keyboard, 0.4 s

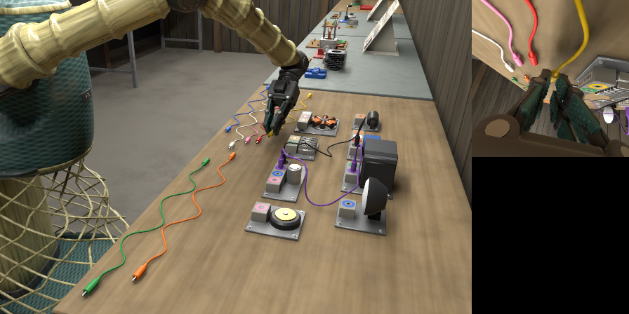R 106 446 1114, -33 61 -72, 89 -4 -45, 12. Base. Camera 501, 0 44 90, 100 0 0

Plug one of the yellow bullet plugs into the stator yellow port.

> d11 r62 w18 i10 e16 l22 x12
